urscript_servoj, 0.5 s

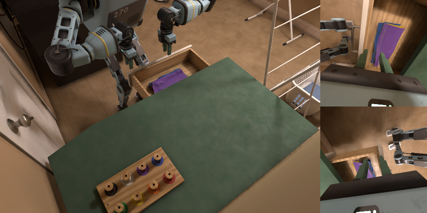R joints 99 49 -90 142 74 -91 12, 303 -173 860, 0 0 -100, -99 16 0, 31. L joints 97 26 -87 126 67 -95 -3, 355 62 850, 9 -1 -100, 98 -18 9, 34. Torso joints 409. Base. Camera 1029 -627 1645, -42 40 -81, 68 73 0
servoj([1.7364, 0.8500, -1.5687, 2.4767, 1.2829, -1.5839, 0.2096]) # right
rq_move(182) # right
servoj([1.6845, 0.4588, -1.5214, 2.1990, 1.1700, -1.6645, -0.0449]) # left
rq_move(177) # left
set_torso([0.409])
set_base([0.000, 0.000, 0.0000])

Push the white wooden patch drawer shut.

servoj([1.7369, 0.8491, -1.5687, 2.4852, 1.2813, -1.5870, 0.2187]) # right
servoj([1.6716, 0.4557, -1.5510, 2.2456, 1.0936, -1.6683, 0.0042]) # left
set_base([-0.014, 0.002, 0.0001])
